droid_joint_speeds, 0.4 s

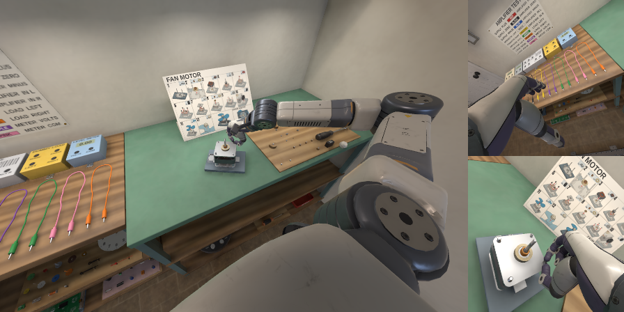R joints 98 81 -108 121 56 -48 53, 514 -341 85, 8 6 -100, 100 3 8, 0, tips 16 35 105, 19 56 108, 6 44 65, -10 42 57, -22 42 52. L joints 93 96 -54 126 94 -90 31, 380 400 304, 0 0 -100, -100 0 0, 96, tips 15 12 123, 21 -106 124, 4 -106 125, -13 -107 122, -28 -104 102. Torso joints 618. Base. Camera 114 -47 530, 55 -40 -73, -59 -81 0

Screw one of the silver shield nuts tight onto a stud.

[-0.02, -0.60, 0.00, 0.05, -0.27, -1.52, 2.03, 1.00, 0.002, -0.002, 0.001, 0.000, 0.000, 0.000, 0.000, 0.000, 0.000, 0.000, 0.000, 0.000, 0.000, 0.000, 0.000, 0.00, 0.00, 0.00, 0.00, 0.00, 0.00, 0.00, 0.00, 0.000, 0.000, 0.000, 0.000, 0.000, 0.000, 0.000, 0.000, 0.000, 0.000, 0.000, 0.000, 0.000, 0.000, 0.000, 0.001, 0.000, 0.000, 0.000]
